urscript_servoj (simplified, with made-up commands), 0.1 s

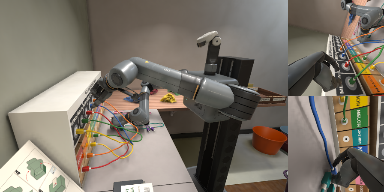R joints 58 50 -87 107 6 -94 69, 595 -174 18, 20 -68 -71, 98 9 19, 12, tips 15 26 124, 25 66 125, 6 43 75, -13 40 67. L joints 91 71 -67 92 122 -45 -66, 693 146 332, 63 -17 -76, 5 98 -18, 12, tips 16 -27 123, 25 -66 125, 6 -43 75, -13 -40 67. Torso joints 555. Base. Camera 654 765 567, -26 -91 -33, -96 27 1
right: servoj([1.0090, 0.8706, -1.5154, 1.8757, 0.1105, -1.6362, 1.1999])
right: rq_move(223)
right: set_thumb([0.015, 0.026, 0.124])
right: set_index([0.025, 0.066, 0.125])
right: set_middle([0.006, 0.043, 0.075])
right: set_ring([-0.013, 0.040, 0.067])
left: servoj([1.5803, 1.2410, -1.1746, 1.6078, 2.1243, -0.7817, -1.1550])
left: rq_move(224)
left: set_thumb([0.016, -0.027, 0.123])
left: set_index([0.025, -0.066, 0.125])
left: set_middle([0.006, -0.043, 0.075])
left: set_ring([-0.013, -0.040, 0.067])
set_torso([0.555])
set_base([0.000, 0.000, 0.0000])

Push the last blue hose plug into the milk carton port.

right: servoj([1.0078, 0.8708, -1.5168, 1.8740, 0.1095, -1.6333, 1.2014])
right: rq_move(227)
right: set_thumb([0.017, 0.029, 0.123])
right: set_index([0.025, 0.063, 0.125])
left: servoj([1.5808, 1.2388, -1.1751, 1.6054, 2.1237, -0.7825, -1.1550])
left: set_index([0.025, -0.067, 0.125])
set_base([0.000, 0.000, 0.0005])
